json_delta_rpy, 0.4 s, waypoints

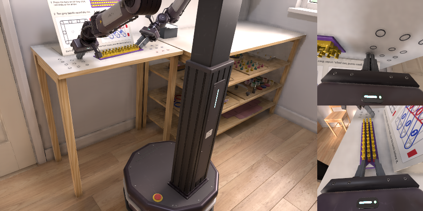R 430 -121 820, 1 82 -58, 100 0 1, 27. L 463 227 816, 67 -1 -74, 1 100 0, 1. Base. Camera -565 760 1216, 58 -63 -51, -71 -70 7

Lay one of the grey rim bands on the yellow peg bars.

{"right": {"position": {"x": -3.6, "y": -1.2, "z": -11.2}, "rotation": {"roll": -1.6, "pitch": 0.4, "yaw": -0.1}}, "left": {"position": {"x": 1.7, "y": 1.6, "z": 1.4}, "rotation": {"roll": 0.4, "pitch": 0.0, "yaw": 0.1}, "grip": 0.04}, "base": {"forward": -0.2, "left": 0.1, "turn_left": 0.0}}
